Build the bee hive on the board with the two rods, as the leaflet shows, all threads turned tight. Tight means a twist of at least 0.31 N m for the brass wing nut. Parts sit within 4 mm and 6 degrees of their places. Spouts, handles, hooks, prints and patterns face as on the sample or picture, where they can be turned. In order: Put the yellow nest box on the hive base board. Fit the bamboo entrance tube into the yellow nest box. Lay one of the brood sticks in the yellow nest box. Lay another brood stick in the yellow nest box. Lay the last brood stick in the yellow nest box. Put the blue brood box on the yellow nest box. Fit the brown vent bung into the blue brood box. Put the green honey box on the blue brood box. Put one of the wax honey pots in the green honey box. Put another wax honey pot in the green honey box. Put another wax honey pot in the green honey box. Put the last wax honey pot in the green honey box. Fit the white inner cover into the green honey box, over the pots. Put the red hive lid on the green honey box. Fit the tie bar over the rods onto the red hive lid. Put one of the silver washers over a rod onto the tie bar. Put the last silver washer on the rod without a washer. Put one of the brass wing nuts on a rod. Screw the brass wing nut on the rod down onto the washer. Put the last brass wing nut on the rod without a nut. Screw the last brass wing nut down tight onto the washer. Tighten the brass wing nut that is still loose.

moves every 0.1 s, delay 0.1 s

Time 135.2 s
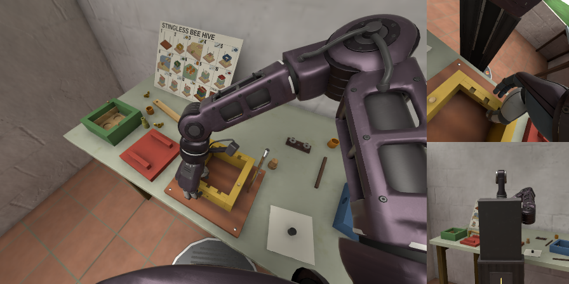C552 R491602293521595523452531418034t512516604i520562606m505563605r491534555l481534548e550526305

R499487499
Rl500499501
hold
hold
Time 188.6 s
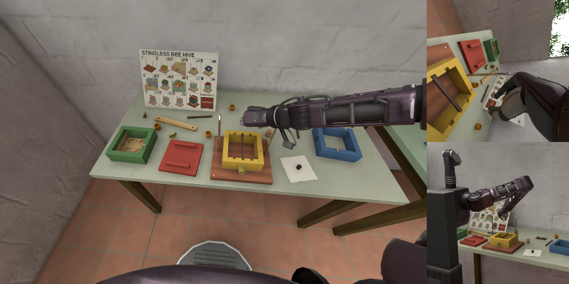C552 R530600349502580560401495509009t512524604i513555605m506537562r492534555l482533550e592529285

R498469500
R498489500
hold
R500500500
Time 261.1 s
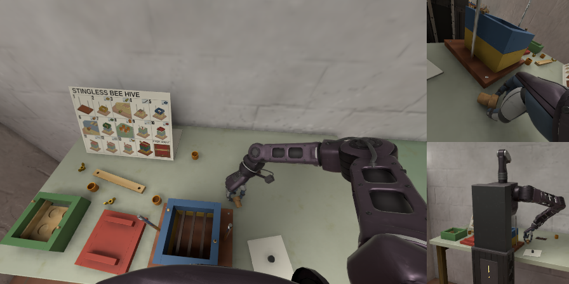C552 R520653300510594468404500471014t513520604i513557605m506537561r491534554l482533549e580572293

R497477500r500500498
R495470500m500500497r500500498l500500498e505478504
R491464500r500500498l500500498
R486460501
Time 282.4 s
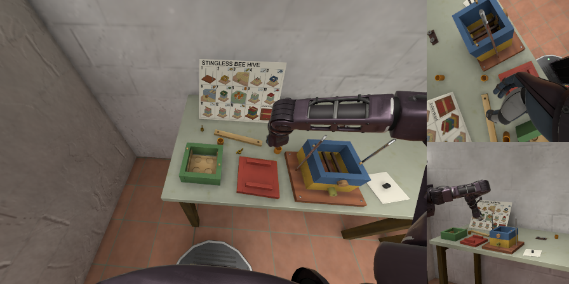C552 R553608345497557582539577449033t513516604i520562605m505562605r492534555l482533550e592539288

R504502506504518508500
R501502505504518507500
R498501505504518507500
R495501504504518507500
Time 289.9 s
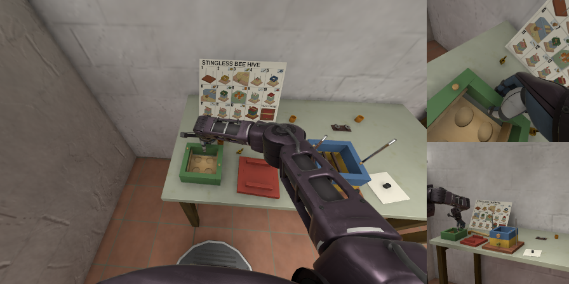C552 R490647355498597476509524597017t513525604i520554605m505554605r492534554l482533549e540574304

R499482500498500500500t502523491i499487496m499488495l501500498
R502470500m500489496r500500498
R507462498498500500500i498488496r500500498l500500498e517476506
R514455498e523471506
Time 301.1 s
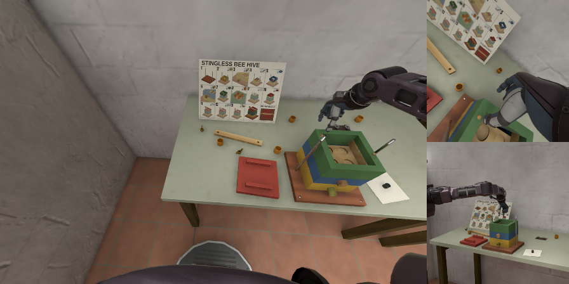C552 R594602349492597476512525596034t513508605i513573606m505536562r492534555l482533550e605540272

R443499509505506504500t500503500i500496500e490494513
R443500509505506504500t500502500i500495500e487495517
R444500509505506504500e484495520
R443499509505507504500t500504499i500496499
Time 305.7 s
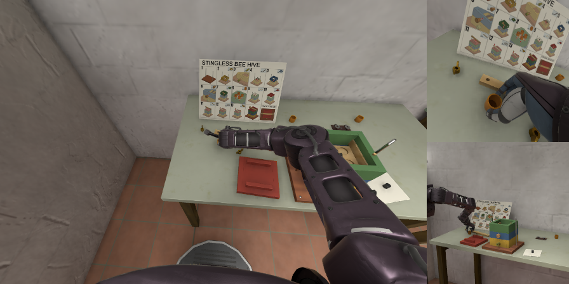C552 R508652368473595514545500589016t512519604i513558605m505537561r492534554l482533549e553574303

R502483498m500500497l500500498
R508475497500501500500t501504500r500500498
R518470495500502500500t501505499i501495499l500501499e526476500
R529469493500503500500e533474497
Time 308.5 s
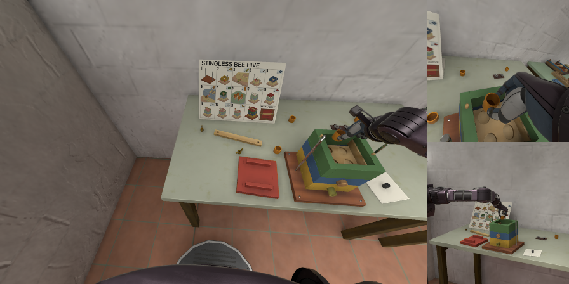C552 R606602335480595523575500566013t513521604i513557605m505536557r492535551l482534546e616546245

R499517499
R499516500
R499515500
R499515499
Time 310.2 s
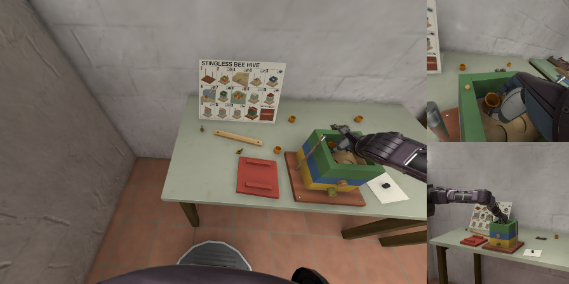C552 R607616334479594528576498565013t513521604i513557605m505536557r492535551l482534546e616550246

R499504500
R499504500
hold
hold
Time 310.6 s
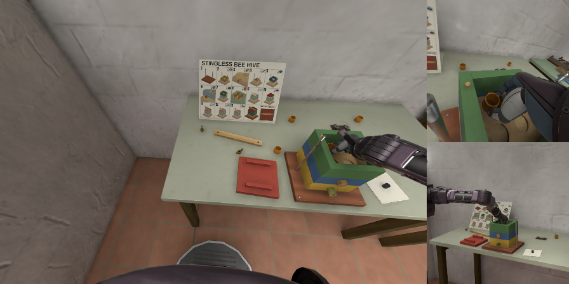C552 R607618333479594528576498565013t513521604i513557605m505536557r492535551l482534546e615550246

hold
Rt500502500i500497500
Rt500499500i500499500
Rt500498500i500502500
Rt500496500i500504500
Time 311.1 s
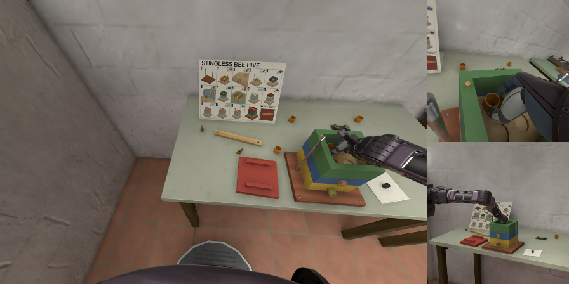C552 R607618333479594528576498565015t513519604i513557606m505536557r492535551l482534546e616550246

hold
Rt500499500i500504500m500500501r500500501l500500501
Rm500500503r500500502
Rt500500501m500500504l500500501
R499494500m500500504r500500502l500500501
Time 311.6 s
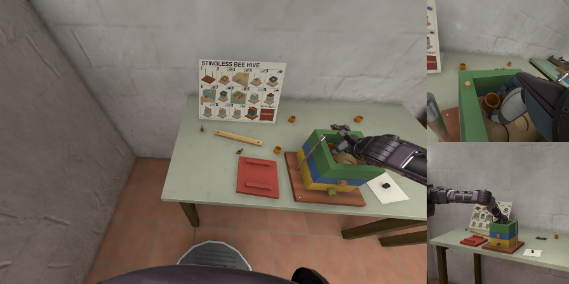C552 R607618333479594528576498565019t512517604i513562606m505536559r492535552l482534547e616550246

R499484499t500499500l500500501
R497475500500499499500r500500502l500500501
R494468503499499499500l500500501
R488466508497498498500r500499501l500500501
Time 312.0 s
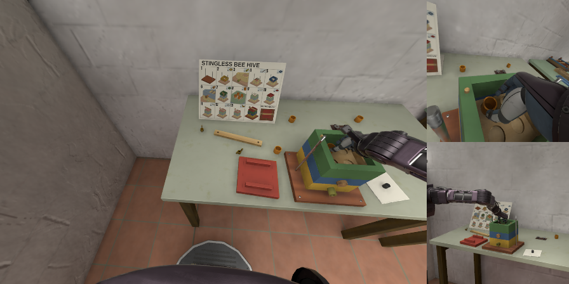C552 R606612333479594528576497565020t512517604i513563606m505536562r492535554l482534548e616549244

R480466513495496496500r500499501l501499502
R471471519493495494500e493484529
R463477525492493492500e487480543
R460489527491493491500e482480548
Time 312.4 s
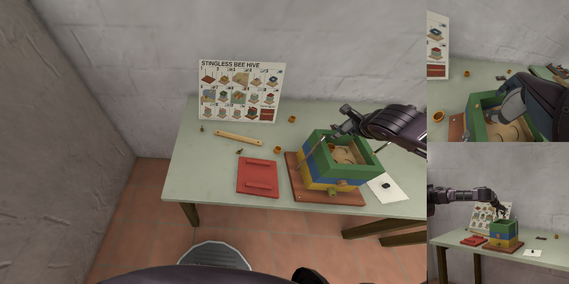C552 R599599338483596521572498569021t512516604i513563606m505536562r492534555l482533550e614545251

R461502526490493490500e478487549
R466515522490492490500e477495545
R472528518491492490500e476501541
R478540513492492489500
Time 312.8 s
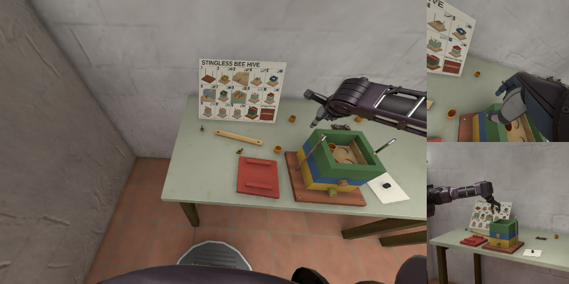C552 R584598348495600506564498577021t512516604i513563606m505536562r492534555l482533550e606539270

R482547511492492489500
R485550509492492489500
R486551508492492488500
R486549507493493489500e470524528
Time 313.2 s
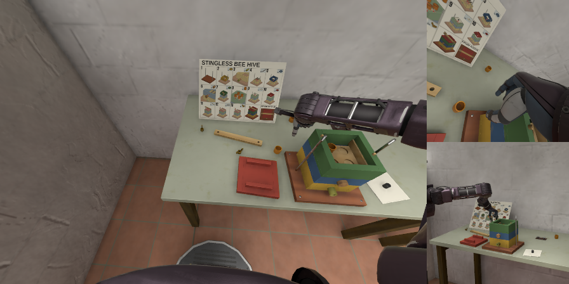C552 R577620353513599492553499585021t512516604i513563606m505536562r492534555l482533550e592547288

R487544506495494491500e472522522
R490535505496495493500
R493526503498497495500
R496516501
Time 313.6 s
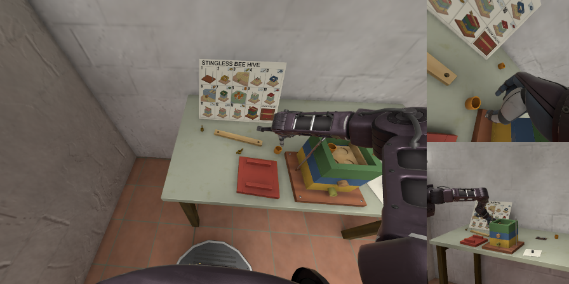C552 R573636356525596487547500589021t512516604i513563606m505536562r492534555l482533550e584555295

R498507500500499499500
hold
R498500499500500500500
hold
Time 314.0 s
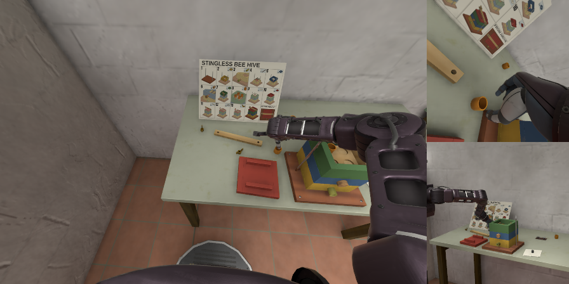C552 R572641356528595486545500589021t512516604i513563606m505536562r492534555l482533550e581558296

hold
hold
R501510500t500497500i500502500
R503520500e498520498
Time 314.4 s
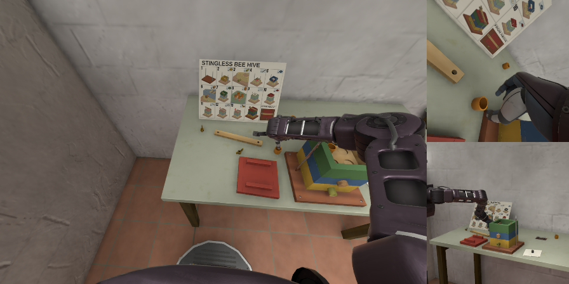C552 R572641356528595486545500589021t512516604i513563606m505536562r492534555l482533550e581558296

R503522500t500498500e497522498
R502518500
R500512500
R499510499
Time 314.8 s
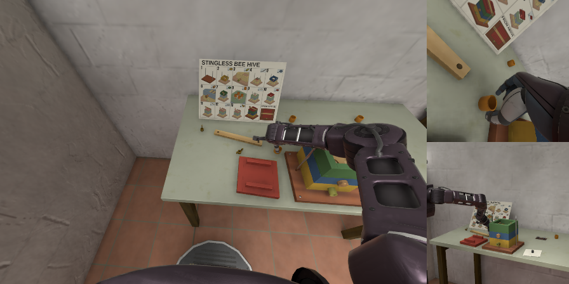C552 R573650357528595486545500589024t512514604i513565606m505536562r492534555l482533550e579565296

R499505499
R499502499
R499500499
hold
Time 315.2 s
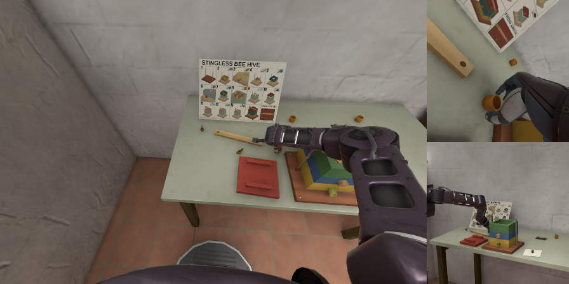C552 R573652357528595486545500589024t512514604i513565606m505536562r492534555l482533550e578567296

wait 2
Rt501510500i500495500
hold
Rt500505500i500494500
hold
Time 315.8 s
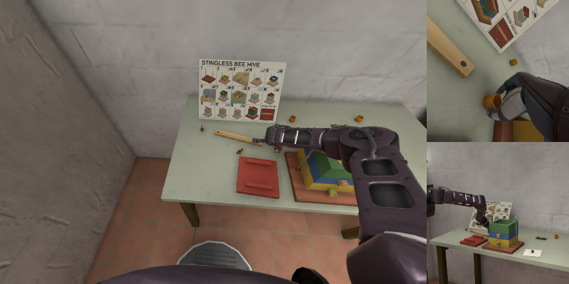C552 R573652357528595486545500589015t513521604i513561606m505536562r492534555l482533550e578567296

Rt500503499i501494499
Rt501508498i501492498m500500498r500500497l500500498
R499493499m500500497
R499484499t500508498
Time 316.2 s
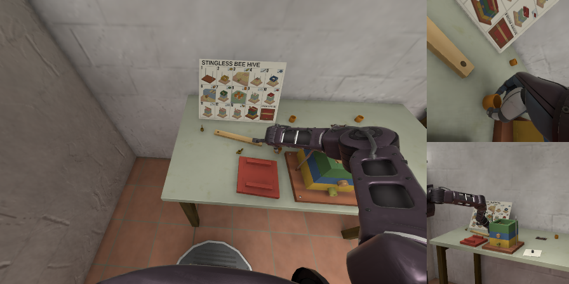C552 R573652357528595486545500589014t513521604i513559605m505536561r492534554l482533549e578567296

R501473498500497500500m500500497r500500498l500500498
R503464497500493500500t500507499r500500498
R506457495500490500500i500492499m500500497r500500498l501500498e525467487
R509453493500486500500e527465484
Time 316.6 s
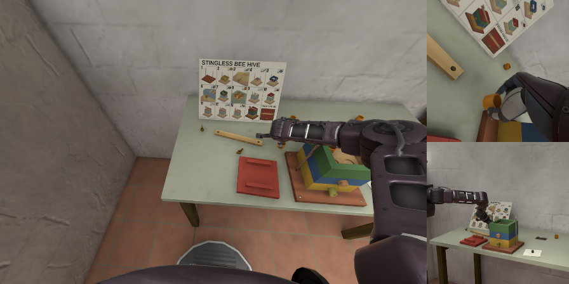C552 R575638356529595489537500593014t513521604i513559605m505536557r492534551l482533546e586557292

R510451492500483500500m500500498r500501498l500501498
R511451492500482500500
R512449492500481500500
R511450492499481500500m500501499r499501499l500501499
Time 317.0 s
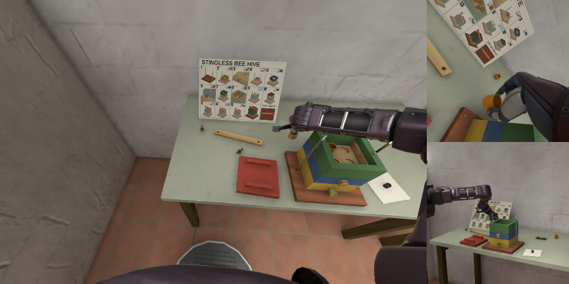C552 R580617353531595497513499599014t513521604i512559606m505536555r492535549l482534545e598544282

R511450492499481500500
R512452491500482499500
R517457490500481499500
R522465487500481500500
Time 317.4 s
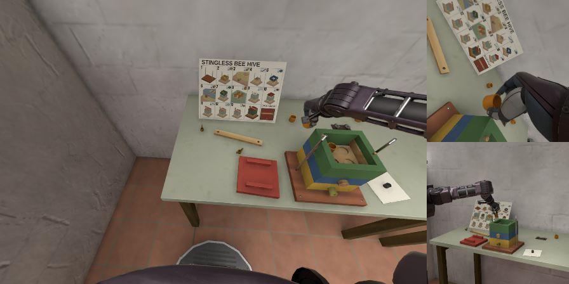C552 R586597350531595505485500599014t513521604i512559606m505537554r491536548l482535544e607536268

R529476483500481500500
R536486480500481500500
R540497478500481499500
R541506477500481499500
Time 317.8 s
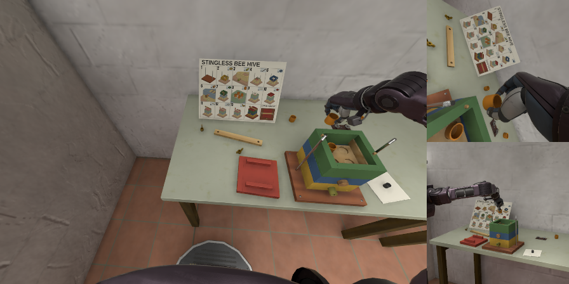C552 R598590344528595512462499593014t513521604i512559606m505537554r491536548l482535544e612537256

R539513478500482499500
R535518481500483499500
R528520485500486499500
R519519489499490500500
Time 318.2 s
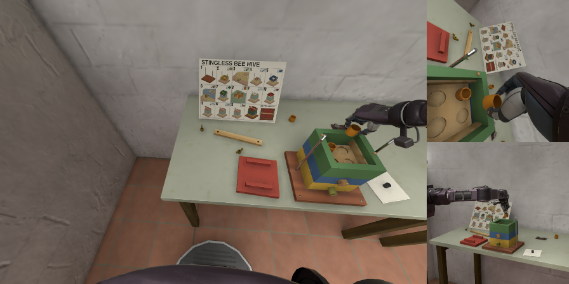C552 R615597335525595520439499579014t513521604i512559606m505537554r491536548l482535544e616545244

R511518493499494500500
R503517497500497499500
R499516499
R498515500
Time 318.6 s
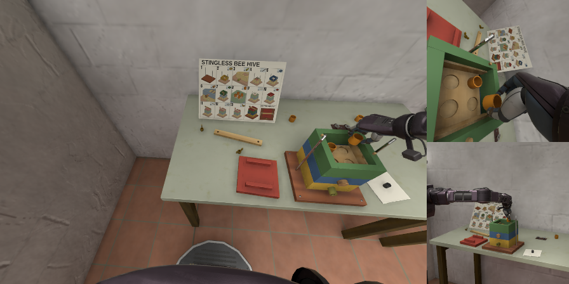C552 R618605333524595521435500576014t513521604i512559606m505537554r491536548l482535544e616546245

R499515500
R499515499t499507498i502492498
R499514499
R498513500e500501506
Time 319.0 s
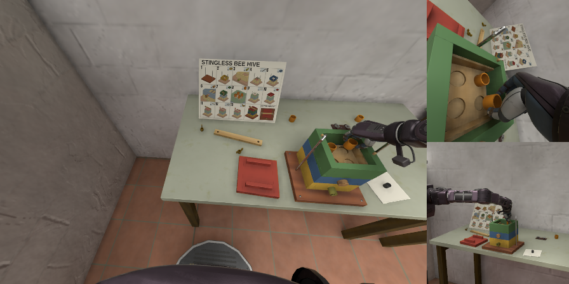C552 R618611333524595521435500576014t512521604i513558605m505537554r491536548l482535544e615548246

R498510500e499500505
R498505500e500500503
Re500500501
hold
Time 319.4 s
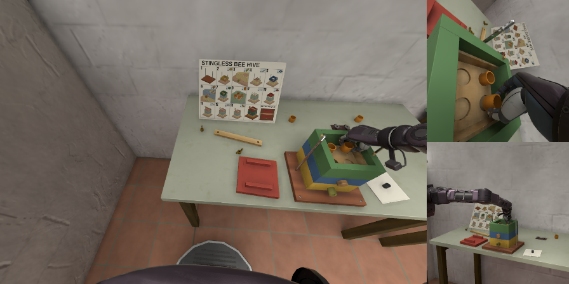C552 R618615334524595521435500576014t512521604i513558605m505537554r491536548l482535544e615548248

R499499499
Rt501508499i500493499
hold
hold
hold
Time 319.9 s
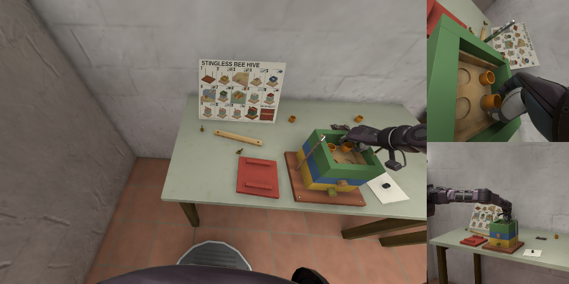C552 R618615334524595521435500576014t512521604i513559606m505537554r491536548l482535544e615548248

R499501499
R499502499501500501500
R498503499
R498503499501500500500
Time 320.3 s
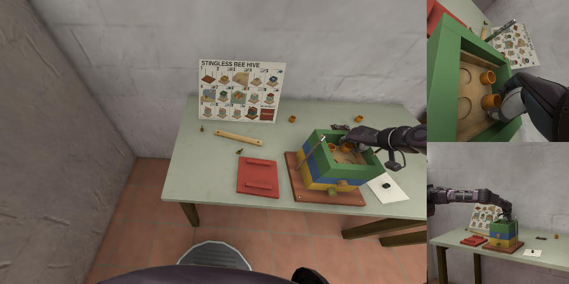C552 R618616333523595521435499576014t512522604i512559606m505537554r491536548l482535544e615549247

R498503500
R499503500
R499502500
hold
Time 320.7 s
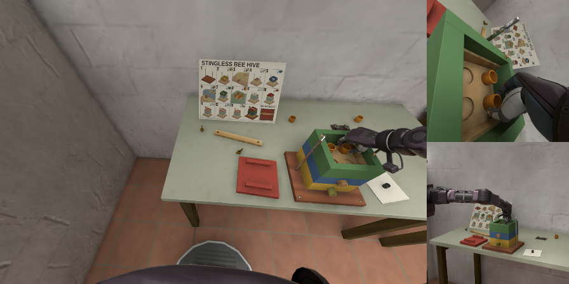C552 R618617333523595522435498576014t512522604i512559606m505537554r491536548l482535544e615549248

hold
hold
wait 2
R498499500
hold
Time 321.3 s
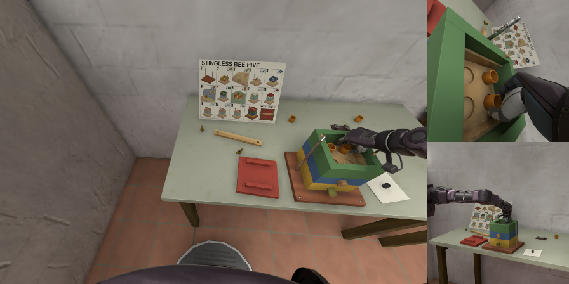C552 R618618334523595522435498576014t512522604i512559606m505537554r491536548l482535544e615549248

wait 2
Rt501504499i501496499
Rt499500500i500499500
Rt500498500i500502500
Rt500496500i500504500
Rt500496500i500504500
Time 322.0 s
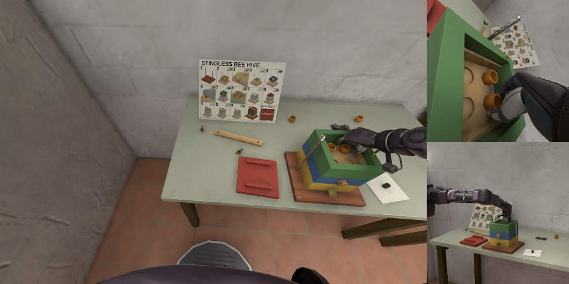C552 R618618334523595522435498576016t512520605i512560606m505537554r491536548l482535544e615549248

Rm500500501r500500501l500500501
Ri500501500m500499504r500500503l500499503
Ri500499500m500499506r500500503
R498494499m500500505r500499505l500500502
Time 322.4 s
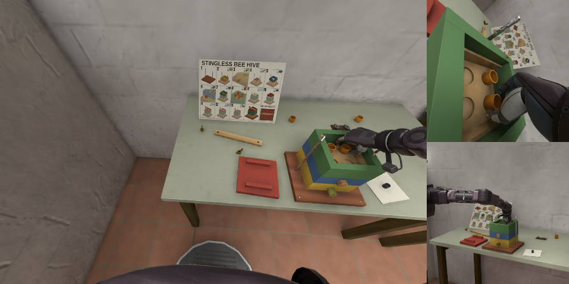C552 R618618334523595522435498576021t512516605i512564606m505537557r491535550l482534546e615549248

R498485499m500500504r500498503l501499502
R498476499r500499503l501499503
R499469500
R499463500
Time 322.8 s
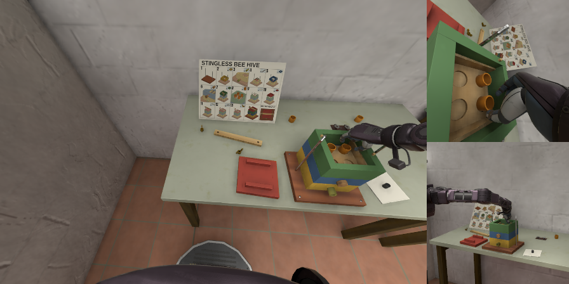C552 R618609334523595522435498576021t512516605i512563606m505536562r491534555l482533549e616548245

R499458500r500500501
R498465500
R498482499
hold
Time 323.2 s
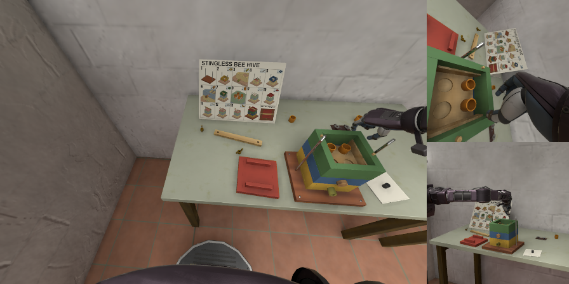C552 R618596334523595522435498576021t512516605i512563606m505536562r491534556l482533550e616546243

hold
hold
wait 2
B500497501
B501492504
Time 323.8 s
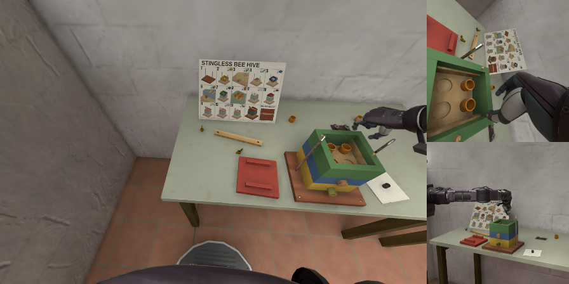C552 R618596333523595522435498576021t512516605i512563606m505536562r491534556l482533550e616546243

R500500500 B503486507
B504481509
B505475511
B506470514
